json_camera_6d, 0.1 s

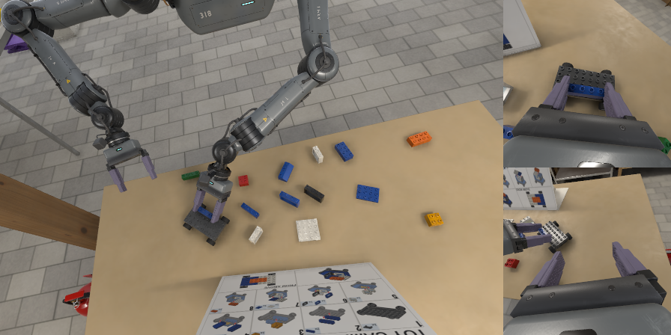R -351 44 781, 39 92 10, -92 39 -5, 90. L -141 140 784, -32 91 26, -84 -40 37, 63. Camera 785, -15 -47 -87
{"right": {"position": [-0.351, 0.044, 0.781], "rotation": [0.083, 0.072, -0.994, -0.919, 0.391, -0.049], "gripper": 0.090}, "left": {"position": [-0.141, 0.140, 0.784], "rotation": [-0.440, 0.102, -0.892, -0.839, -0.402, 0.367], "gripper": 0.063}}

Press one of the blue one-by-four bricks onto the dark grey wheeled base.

{"right": {"position": [-0.351, 0.043, 0.781], "rotation": [0.084, 0.072, -0.994, -0.919, 0.391, -0.049], "gripper": 0.090}, "left": {"position": [-0.139, 0.142, 0.793], "rotation": [-0.442, 0.110, -0.890, -0.839, -0.402, 0.367], "gripper": 0.053}}
